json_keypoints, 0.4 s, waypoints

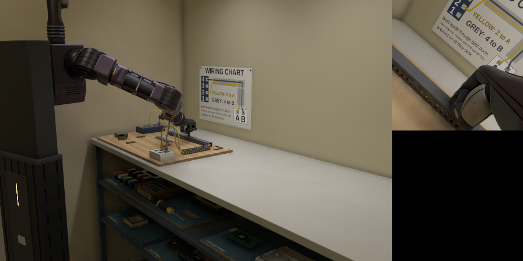R 615 -214 891, 36 4 -93, 92 -17 35, 0, tips 18 37 67, 15 39 104, 5 37 62, -8 34 56, -19 33 50. Base. Camera -911 -1291 1287, 81 55 -20, 56 -83 0
{"arm": {"points": [571.1, -218.3, 1002.8, 605.5, -212.1, 887.5, 623.9, -215.5, 894.6], "thumb": [17.7, 36.9, 67.5], "index": [15.0, 38.5, 104.1], "middle": [5.2, 37.1, 62.0], "ring": [-8.0, 34.1, 55.8], "little": [-18.9, 32.6, 49.9]}, "base": [0.0, 0.0, 0.000]}

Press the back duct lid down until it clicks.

{"arm": {"points": [576.8, -210.9, 1043.1, 600.6, -200.4, 925.5, 619.3, -205.3, 930.6], "thumb": [18.2, 37.2, 68.1], "index": [14.4, 39.5, 104.4], "middle": [5.2, 37.1, 61.9], "ring": [-8.1, 34.2, 55.8]}, "base": [-0.1, 0.0, 0.000]}
